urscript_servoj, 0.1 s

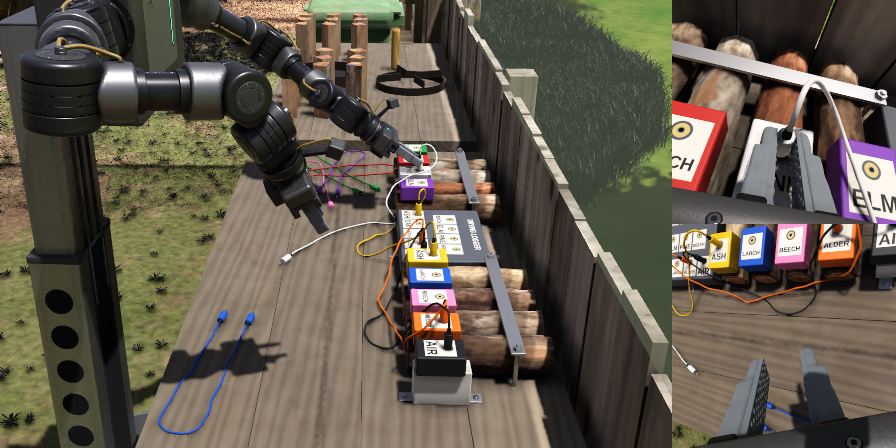R joints 101 79 -107 116 -52 7 -68, 475 -402 1145, 33 42 -85, 33 -89 -31, 27. L joints 45 48 -77 92 1 -44 -98, 657 343 976, 82 3 -57, 4 -100 0, 13. Torso joints 918. Base. Camera 589 -1634 1701, -6 91 -42, 100 7 0
servoj([1.7630, 1.3729, -1.8688, 2.0196, -0.9101, 0.1228, -1.1783]) # right
rq_move(193) # right
servoj([0.7789, 0.8423, -1.3392, 1.6014, 0.0204, -0.7721, -1.7124]) # left
rq_move(226) # left
set_torso([0.918])
set_base([0.000, 0.000, 0.0000])

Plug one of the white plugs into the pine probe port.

servoj([1.7620, 1.3628, -1.8691, 2.0111, -0.9102, 0.1243, -1.1756]) # right
servoj([0.7702, 0.8198, -1.3457, 1.5505, 0.0137, -0.7433, -1.7090]) # left
rq_move(254) # left
set_base([0.000, 0.000, 0.0001])
